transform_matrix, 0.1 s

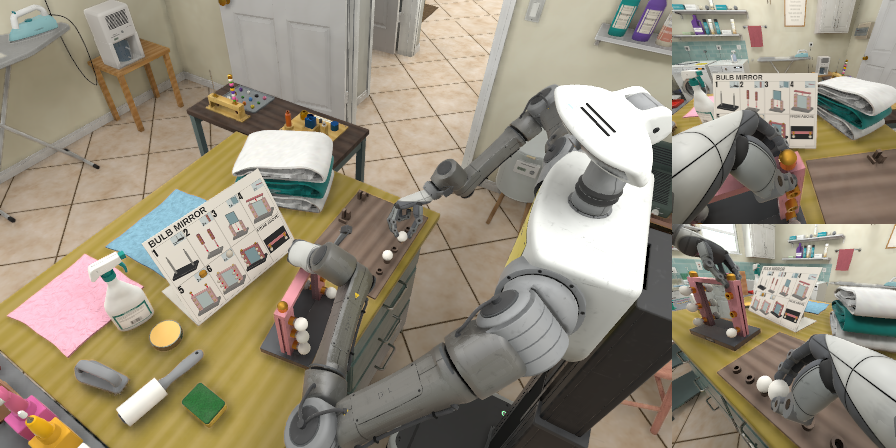R 443 -245 98, -13 53 -84, 95 30 4, 23, tips 15 31 134, 27 69 135, 10 71 135, -11 47 60. L 587 49 211, 7 -54 -84, -99 -13 0, 24, tips 15 -30 134, 25 -70 135, 7 -70 135, -12 -47 60. Base. Camera 157 669 1120, 35 -60 -72, -87 -50 -1
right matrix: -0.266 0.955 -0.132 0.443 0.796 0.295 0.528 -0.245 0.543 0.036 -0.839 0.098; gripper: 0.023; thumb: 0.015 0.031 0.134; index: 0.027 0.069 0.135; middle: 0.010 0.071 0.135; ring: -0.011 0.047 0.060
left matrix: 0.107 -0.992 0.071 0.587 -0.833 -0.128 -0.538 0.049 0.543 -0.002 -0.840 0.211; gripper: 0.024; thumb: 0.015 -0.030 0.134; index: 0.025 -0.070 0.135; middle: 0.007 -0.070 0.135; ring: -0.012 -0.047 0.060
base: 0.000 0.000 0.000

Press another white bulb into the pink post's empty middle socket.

right matrix: -0.393 0.916 -0.081 0.447 0.801 0.384 0.460 -0.222 0.452 0.116 -0.884 0.113; gripper: 0.008; thumb: 0.021 0.073 0.114; index: 0.023 0.048 0.126; middle: 0.006 0.048 0.124; ring: -0.011 0.046 0.060
left matrix: 0.107 -0.992 0.070 0.587 -0.833 -0.128 -0.539 0.049 0.543 -0.001 -0.840 0.210; gripper: 0.009; thumb: 0.019 -0.073 0.114; index: 0.022 -0.048 0.127; middle: 0.006 -0.048 0.125
